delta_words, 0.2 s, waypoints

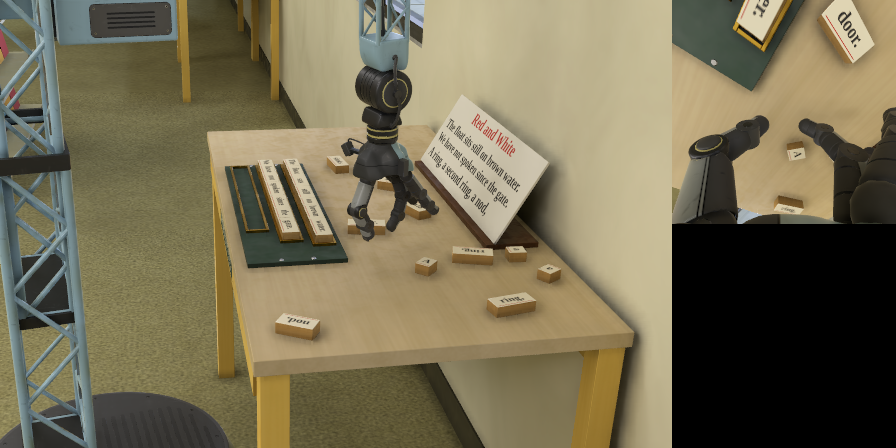R 103 677 1658, 2 100 3, 74 -3 67, 40, tips 0 -33 176, 30 124 157, 0 31 178, -30 121 160. Base. Camera 754, 1 38 93, 100 -2 0

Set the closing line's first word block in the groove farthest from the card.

R right 55 down 10 near 31 ccw 9 open 1t500501500i500499501m500500500r500503497 B500500500
